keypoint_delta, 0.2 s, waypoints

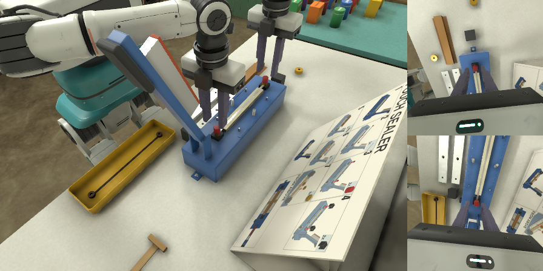R -1 451 449, 0 100 0, 82 0 -57, 35. L 158 451 647, 0 100 0, 79 0 -61, 35. Camera 1385, -5 75 66, 100 6 0

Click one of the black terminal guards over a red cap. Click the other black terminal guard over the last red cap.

R482497513471499497527499505 L517505523518501486481500515
